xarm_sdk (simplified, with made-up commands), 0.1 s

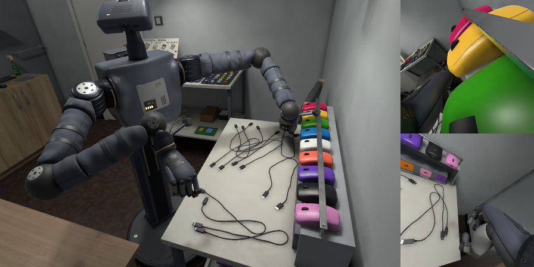R 492 -137 161, 0 0 -100, 100 -1 0, 12, tips 17 27 106, 18 66 108, 6 43 74, -10 40 66, -21 39 59. L 432 510 34, 6 9 -99, 60 -80 -4, 0, tips 14 -37 106, 20 -49 109, 7 -44 68, -10 -42 61, -21 -40 55. Base. Camera 947 -410 672, -69 51 -51, 63 77 -8
right.set_servo_cartesian([492.5, -137.3, 161.4, 179.9, 0.0, 89.3])
right.set_gripper_position(110)
right.move_thumb(17.1, 27.4, 106.2)
right.move_index(17.7, 66.3, 108.2)
right.move_middle(6.0, 43.4, 74.3)
right.move_ring(-10.1, 40.3, 66.2)
right.move_little(-21.0, 38.8, 59.3)
left.set_servo_cartesian([431.7, 509.5, 33.7, -177.9, -5.7, 36.8])
left.set_gripper_position(0)
left.move_thumb(13.6, -36.8, 106.3)
left.move_index(19.6, -49.4, 108.8)
left.move_middle(6.6, -44.2, 68.0)
left.move_ring(-10.1, -41.6, 60.6)
left.move_little(-21.2, -40.4, 55.1)
base.move(0.0, 0.0, 0.0)

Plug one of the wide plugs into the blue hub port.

right.set_servo_cartesian([494.0, -136.7, 160.5, 180.0, 0.0, 89.3])
right.set_gripper_position(107)
right.move_index(17.6, 66.3, 108.2)
right.move_middle(6.0, 43.4, 74.5)
right.move_ring(-10.2, 40.4, 66.8)
right.move_little(-20.7, 38.8, 59.4)
left.set_servo_cartesian([442.6, 513.2, 35.6, -178.2, -6.0, 36.8])
left.set_gripper_position(4)
left.move_thumb(18.6, -46.2, 100.8)
left.move_index(22.1, -37.9, 99.7)
left.move_middle(6.6, -44.3, 67.4)
left.move_ring(-10.2, -41.8, 60.2)
left.move_little(-21.2, -40.3, 54.2)
